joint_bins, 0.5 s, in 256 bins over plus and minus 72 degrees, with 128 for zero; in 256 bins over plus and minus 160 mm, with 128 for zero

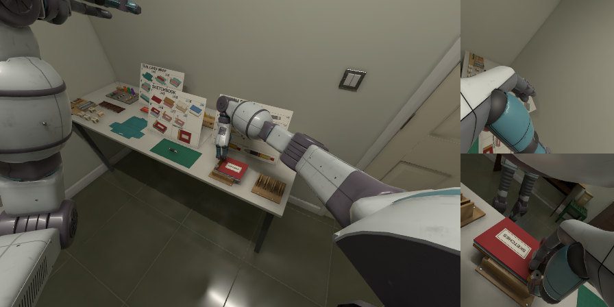R joints 61 26 -48 53 83 -107 -118, 706 -243 80, 0 -1 -100, -75 66 0, 16, tips 22 39 153, 33 76 154, 9 75 154. L joints 63 13 -18 118 26 -89 98, 717 19 691, 47 -83 -30, -86 -51 4, 119, tips 21 14 152, 30 -130 154, 6 -130 154. Torso joints 567. Base. Head -22 46. Camera 104 -30 748, 64 -26 -72, -38 -93 0

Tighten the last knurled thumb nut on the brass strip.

107 141 147 159 128 167 200 0 130 144 123 127 121 125 127 121 125 128 128 128 128 128 128 128 255 128 128 128 128 128 128 128 128 128 128 128 128 128 128 128
